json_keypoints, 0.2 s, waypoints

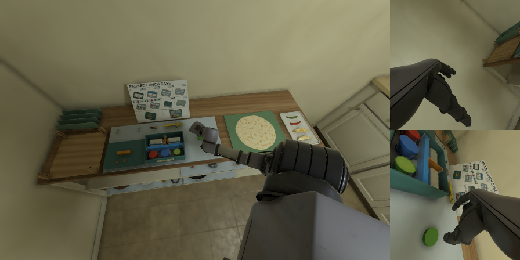R 396 -487 122, 6 -38 -92, 99 -6 9, 38, tips 15 10 125, 24 83 126, 5 43 74, -11 40 66, -27 38 60. L 386 238 296, 52 29 -80, -83 -7 -56, 96, tips 15 12 123, 26 -105 124, 5 -106 125, -16 -106 122, -40 -102 103. Base. Camera 191 -60 953, 23 -45 -86, -89 -46 0
{"right": {"points": [389.4, -440.7, 232.7, 367.5, -485.2, 119.6, 425.4, -488.5, 124.7], "thumb": [14.8, 9.9, 124.7], "index": [23.8, 83.2, 125.8], "middle": [5.0, 43.2, 74.3], "ring": [-11.3, 40.4, 66.4], "little": [-27.1, 37.9, 59.6]}, "left": {"points": [323.8, 202.3, 392.7, 338.0, 233.9, 264.0, 434.0, 241.5, 328.7], "thumb": [15.0, 12.0, 123.1], "index": [25.9, -105.4, 124.4], "middle": [5.0, -106.2, 125.3], "ring": [-16.1, -106.3, 121.7], "little": [-39.7, -102.0, 103.2]}, "base": [0.0, 0.0, 0.000]}

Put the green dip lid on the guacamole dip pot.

{"right": {"points": [379.9, -467.4, 200.7, 351.0, -506.9, 87.3, 407.9, -518.8, 91.9], "thumb": [14.8, 9.7, 124.7], "index": [23.8, 83.4, 125.8], "middle": [5.0, 44.0, 74.1], "ring": [-11.3, 40.4, 65.7], "little": [-27.0, 37.7, 59.4]}, "left": {"points": [323.6, 202.3, 392.5, 337.8, 234.1, 263.9, 433.7, 241.7, 328.6]}, "base": [0.1, 0.1, 0.000]}
